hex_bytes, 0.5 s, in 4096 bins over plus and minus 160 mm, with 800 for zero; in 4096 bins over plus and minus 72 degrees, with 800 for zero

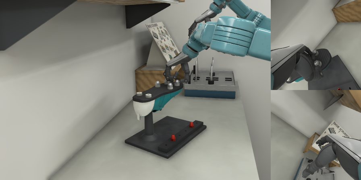R 335 117 1321, 0 100 0, -88 0 48, 96, tips 15 -12 123, 21 106 124, 4 106 125. L 156 272 1002, 0 100 0, 88 -1 -47, 15, tips 17 -26 107, 17 -68 108, 7 -43 73. Base. Camera 470, -1 28 96, 100 5 0

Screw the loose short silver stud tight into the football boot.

80080080080080080000080080080080080080080080080080A81B827805805208E5180F7ED80180A8317F3800800800800800800
